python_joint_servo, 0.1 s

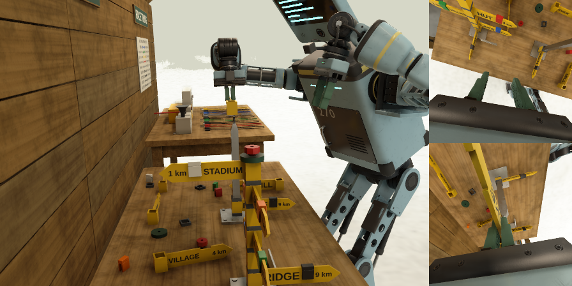R joints 122 30 -72 96 98 -93 1, 516 -81 414, 10 27 -96, -93 37 0, 5. L joints 120 63 -57 121 100 -107 41, 430 296 454, 27 -9 -96, -30 -95 1, 47. Torso joints 411. Base. Camera 1137 1162 610, -39 -89 -23, -91 41 -4
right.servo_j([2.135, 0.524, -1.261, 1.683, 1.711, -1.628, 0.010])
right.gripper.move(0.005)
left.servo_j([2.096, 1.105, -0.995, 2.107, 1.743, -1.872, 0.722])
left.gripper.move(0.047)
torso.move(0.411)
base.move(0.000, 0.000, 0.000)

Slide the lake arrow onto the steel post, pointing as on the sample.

right.servo_j([2.127, 0.534, -1.267, 1.714, 1.709, -1.635, 0.028])
right.gripper.move(0.000)
